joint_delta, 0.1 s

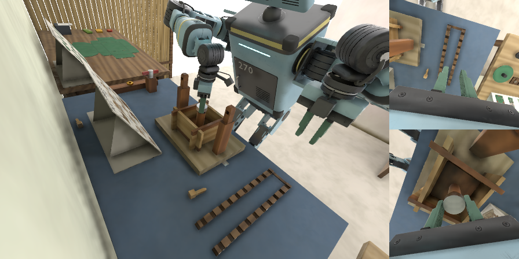R joints 131 8 -103 97 -78 78 131, 441 30 168, 0 0 -100, 70 71 0, 45. L joints 124 74 -72 112 101 -112 -138, 417 403 297, -1 1 -100, -2 100 1, 26. Torso joints 395. Base. Camera 869 482 567, -51 -57 -65, -80 59 11

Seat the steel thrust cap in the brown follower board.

R497498498499497498501490 B500500500
